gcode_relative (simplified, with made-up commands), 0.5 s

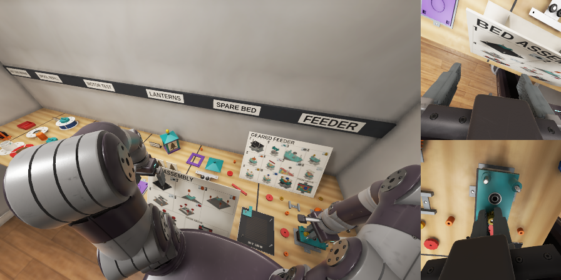R 302 -336 879, 0 -1 -100, -96 -30 0, 12. L 236 348 1072, 1 1 -100, 21 -98 -1, 94. Base. Camera 20 24 1584, 69 22 -69, 30 -95 0

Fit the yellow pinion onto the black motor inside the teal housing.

T1 G91 G1 X-0.5 Y0.1 Z-0.4 A0.0 B0.0 C0.0 S27.2
